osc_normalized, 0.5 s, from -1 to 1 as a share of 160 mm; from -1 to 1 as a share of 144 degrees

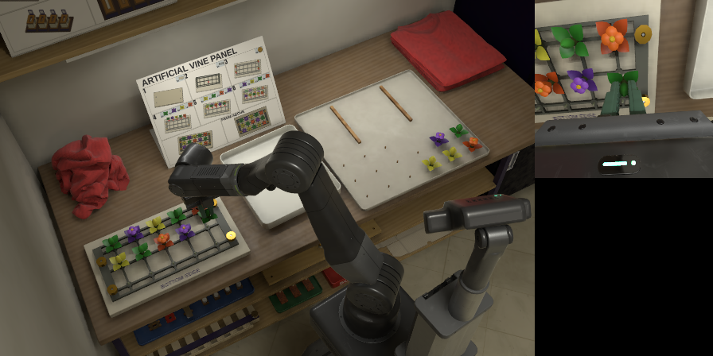R 519 228 104, 0 -1 -100, -12 -99 1, 12. Base. Camera -438 561 1520, 53 -30 -79, -55 -84 -5

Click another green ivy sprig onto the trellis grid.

[0.012, 0.042, -0.072, 0.000, 0.000, 0.000, 1.00, 0.000, 0.000, 0.000]
